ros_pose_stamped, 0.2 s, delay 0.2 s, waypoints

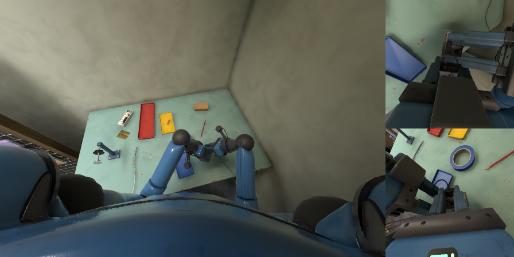R 388 -43 160, 15 67 -73, 83 -49 -28, 23. L 343 -35 141, -3 -49 -87, -33 -82 47, 44. Base. Camera 99 6 812, 53 4 -84, 8 -100 0
right_pose: {position: {x: 0.3875, y: -0.0434, z: 0.1604}, orientation: {x: -0.831, y: -0.417, z: -0.234, w: 0.285}}
right_gripper: {position: 0.0228}
left_pose: {position: {x: 0.3434, y: -0.0355, z: 0.1406}, orientation: {x: 0.953, y: -0.165, z: 0.030, w: 0.252}}
left_gripper: {position: 0.0443}
base: {forward: 0.0000, left: 0.0000, turn_left: 0.000}

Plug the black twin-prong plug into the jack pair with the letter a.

right_pose: {position: {x: 0.3837, y: -0.0458, z: 0.1504}, orientation: {x: -0.837, y: -0.405, z: -0.224, w: 0.291}}
right_gripper: {position: 0.0002}
left_pose: {position: {x: 0.3450, y: -0.0353, z: 0.1422}, orientation: {x: 0.954, y: -0.160, z: 0.036, w: 0.252}}
left_gripper: {position: 0.0343}
base: {forward: 0.0003, left: -0.0001, turn_left: 0.000}
